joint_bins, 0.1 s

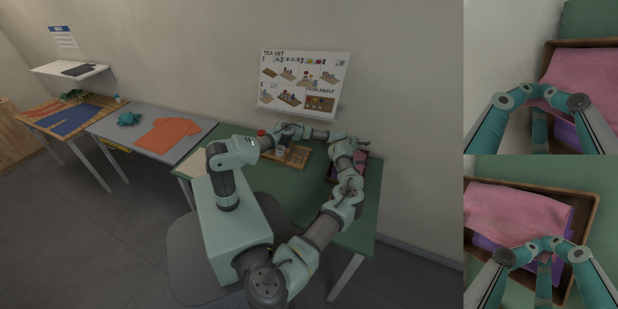R joints 89 -18 -100 43 -129 72 28, 668 180 71, 51 13 -85, -79 -31 -52, 0, tips 0 -4 148, 8 3 148, -4 8 148. L joints 88 25 -108 49 -137 48 -71, 822 314 74, 74 19 -65, -12 -90 -41, 0, tips 0 5 148, 6 -3 148, -7 -6 149. Torso joints 274. Base. Camera -11 -360 892, 15 74 -66, 95 -30 -13

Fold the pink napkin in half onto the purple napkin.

128 128 127 130 127 128 129 12 128 128 128 128 128 128 128 128 128 128 127 128 127 130 128 126 14 128 128 128 128 128 128 128 128 128 128 128 128 128
